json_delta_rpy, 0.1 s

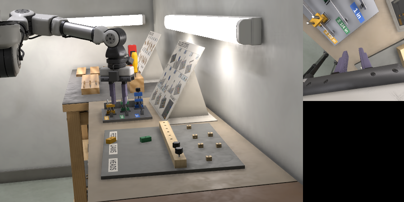R 590 201 89, 0 1 -100, 92 -40 0, 30. Base. Camera 511 -1314 404, 12 97 -21, 99 -14 -5

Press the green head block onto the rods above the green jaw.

{"arm": {"position": {"x": 4.8, "y": -20.4, "z": -2.0}, "rotation": {"roll": 0.1, "pitch": 0.0, "yaw": -4.0}}}
